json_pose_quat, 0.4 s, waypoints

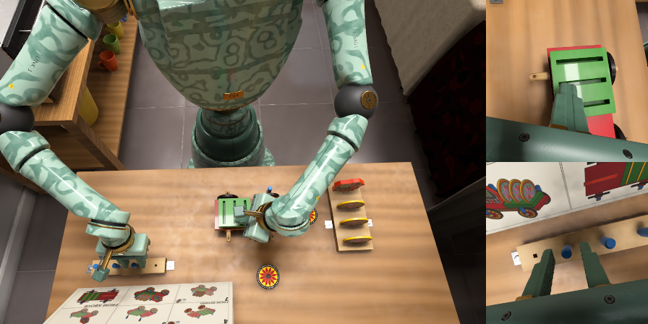R 497 -355 55, 29 -7 -95, -22 -97 0, 34. L 458 -55 90, -27 -46 -84, -87 50 1, 0. Base. Camera 644 -105 885, -40 11 -91, 24 97 1
{"right": {"position": [0.497, -0.355, 0.055], "rotation": [0.019, 0.982, -0.111, 0.152], "gripper": 0.034}, "left": {"position": [0.458, -0.055, 0.090], "rotation": [0.243, 0.483, -0.830, 0.135], "gripper": 0.000}, "base": [0.000, 0.000, 0.000]}

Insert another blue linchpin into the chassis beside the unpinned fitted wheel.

{"right": {"position": [0.498, -0.355, 0.054], "gripper": 0.000}, "left": {"position": [0.458, -0.055, 0.082], "rotation": [0.241, 0.484, -0.831, 0.132]}}
